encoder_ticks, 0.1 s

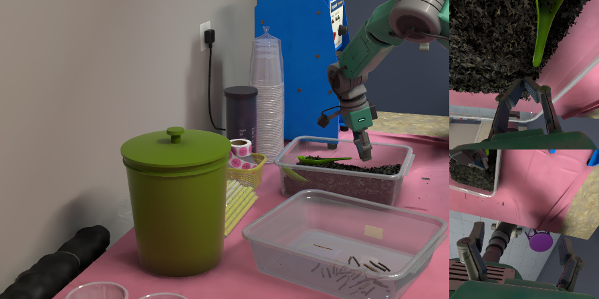R joints 159 19 46 114 -30 -67 55, 366 -132 318, 0 0 -100, 0 -100 0, 116. L joints 118 6 43 88 -35 -56 76, 482 51 74, -22 -12 -97, 49 -87 0, 3. Torso joints 218. Base. Camera 283 1668 645, 31 -89 -32, -95 -32 -2
3862,2262,2575,3346,1704,1281,2674,116,3391,2111,2541,3046,1652,1413,2916,3,218,0,0,2048

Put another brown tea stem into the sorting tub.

3862,2262,2575,3346,1704,1281,2674,116,3437,2131,2551,3051,1676,1368,2902,0,218,0,0,2048
